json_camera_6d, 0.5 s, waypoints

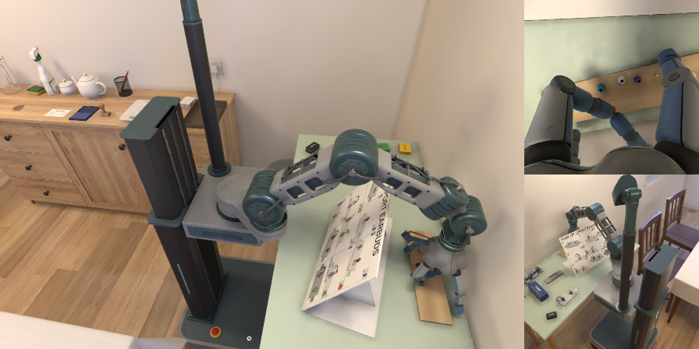R 471 286 898, 5 74 67, 94 -27 22, 2, tips 0 -10 127, 99 0 155, 0 11 127, -97 0 155. Base. Camera 864, -5 -75 -66
{"arm": {"position": [0.471, 0.286, 0.898], "rotation": [-0.344, -0.612, 0.712, 0.937, -0.266, 0.225], "gripper": 0.002, "thumb": [0.000, -0.010, 0.127], "index": [0.099, 0.000, 0.155], "middle": [0.000, 0.011, 0.127], "ring": [-0.097, 0.000, 0.155]}, "base": [0.000, 0.000, 0.000]}

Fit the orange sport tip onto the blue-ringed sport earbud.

{"arm": {"position": [0.486, 0.152, 1.011], "rotation": [-0.362, -0.628, 0.688, 0.931, -0.275, 0.239], "gripper": 0.001, "thumb": [0.000, -0.009, 0.126], "index": [0.099, 0.000, 0.155], "middle": [0.000, 0.008, 0.124], "ring": [-0.097, 0.000, 0.156]}, "base": [0.000, 0.000, 0.000]}
